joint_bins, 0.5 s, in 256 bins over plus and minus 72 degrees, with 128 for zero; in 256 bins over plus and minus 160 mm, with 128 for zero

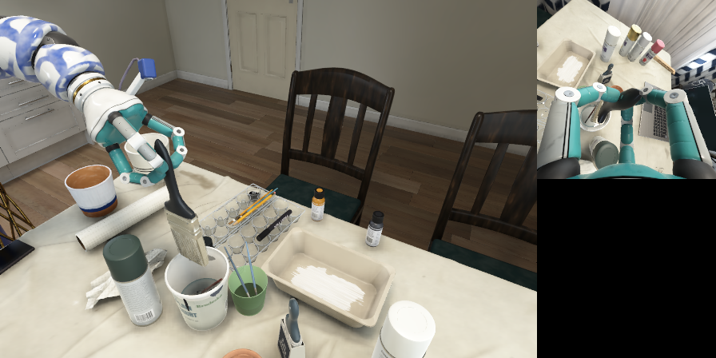R joints 15 -5 19 36 -10 -29 145, 583 -478 1125, 56 -63 -53, -75 -66 0, 9, tips 0 -18 132, 8 5 132, -9 6 132. Torso joints 874. Camera 633 -891 1394, 19 79 -59, 97 -24 -1

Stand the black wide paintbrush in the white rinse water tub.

118 127 120 122 111 135 131 0 128 128 128 128 128 128 128 128 128 128
